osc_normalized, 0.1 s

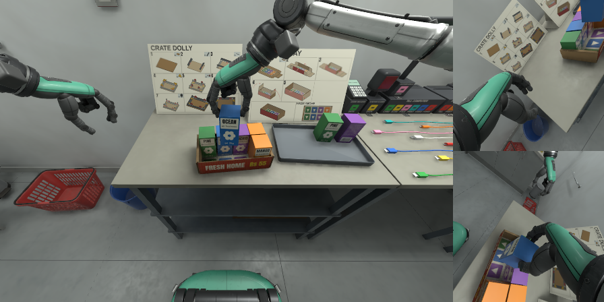R 507 -9 211, 0 0 -100, 9 100 0, 49, tips 15 14 124, 24 78 125, 6 78 125, -10 42 56, -22 42 51. L 488 341 187, 0 0 -100, -90 44 0, 42, tips 15 -19 124, 24 -75 125, 7 -75 125, -10 -40 66, -21 -39 59. Base. Head 0 38. Camera 157 0 438, 68 0 -74, 0 -100 0

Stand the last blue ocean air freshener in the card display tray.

[-0.011, 0.017, -0.003, -0.002, -0.001, 0.059, 0.29, 0.000, 0.000, 0.000, 0.000, 0.000, 0.000, 0.000, 0.000, 0.000, 0.000, 0.000, 0.000, 0.000, 0.000, 0.000, 0.000, 0.000, 0.000, 0.000, 0.000, 0.000, 0.13, 0.000, 0.000, 0.000, 0.000, 0.000, 0.000, 0.000, 0.000, 0.000, 0.000, 0.000, 0.000, 0.000, 0.000, 0.000, 0.000, 0.000, 0.000, 0.000, 0.000]
